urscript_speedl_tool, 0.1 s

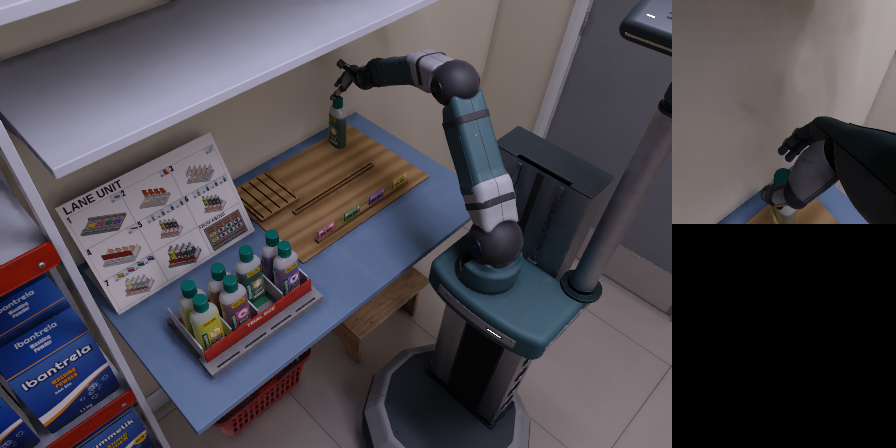R 9 943 1453, -61 77 17, 26 0 97, 47, tips 15 15 124, 21 78 125, 4 78 125. Base. Camera 2022, 1 72 69, 100 -1 0

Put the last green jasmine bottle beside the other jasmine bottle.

speedl(in_tool([-0.008, 0.011, -0.001, 0.00, -0.02, 0.02]), a=5)
rq_move(129)
set_thumb([0.000, 0.000, 0.000])
set_index([0.000, 0.000, 0.000])
set_middle([0.000, 0.000, 0.000])
set_base([0.000, 0.000, 0.00])
